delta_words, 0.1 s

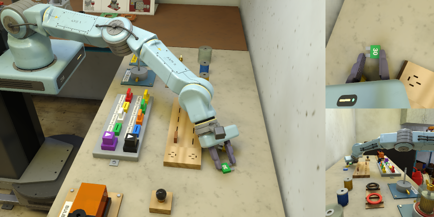R 153 606 545, 32 71 -63, -90 1 -45, 34. Camera 620, 0 61 79, 100 0 0

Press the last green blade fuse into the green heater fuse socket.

R left 11 up 23 away 2 tipaway 0 close 9
